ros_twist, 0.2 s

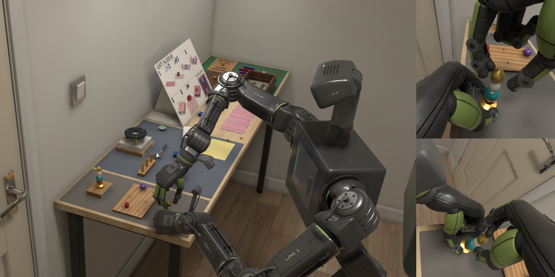R 464 -170 84, -1 2 -100, 92 40 0, 24, tips 15 27 124, 24 67 126, 6 67 125, -10 40 66, -21 40 59. L 467 -166 13, -16 -69 -70, -97 25 -3, 13, tips 17 -28 124, 15 -67 125, 6 -45 63, -10 -42 56, -22 -42 51. Base. Camera 622 1174 1094, -17 -85 -49, -99 15 8

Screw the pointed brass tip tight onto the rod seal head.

right_twist: {linear: {x: 0.002, y: -0.005, z: -0.002}, angular: {x: 0.01, y: -0.03, z: 1.29}}
right_gripper: {position: 0.025}
right_thumb: {thumb_x: 0.000, thumb_y: 0.000, thumb_z: 0.000}
right_index: {index_x: 0.000, index_y: 0.000, index_z: 0.000}
right_middle: {middle_x: 0.000, middle_y: 0.000, middle_z: 0.000}
right_ring: {ring_x: 0.000, ring_y: 0.000, ring_z: 0.000}
right_little: {little_x: -0.001, little_y: -0.005, little_z: 0.008}
left_twist: {linear: {x: 0.000, y: 0.000, z: 0.000}, angular: {x: 0.00, y: 0.00, z: 0.00}}
left_gripper: {position: 0.000}
left_thumb: {thumb_x: 0.000, thumb_y: 0.000, thumb_z: 0.000}
left_index: {index_x: 0.000, index_y: 0.000, index_z: 0.000}
left_middle: {middle_x: 0.000, middle_y: 0.000, middle_z: 0.000}
left_ring: {ring_x: 0.000, ring_y: 0.000, ring_z: 0.000}
left_little: {little_x: 0.000, little_y: 0.000, little_z: 0.000}
cmd_vel: {linear: {x: 0.000, y: 0.000}, angular: {z: 0.00}}
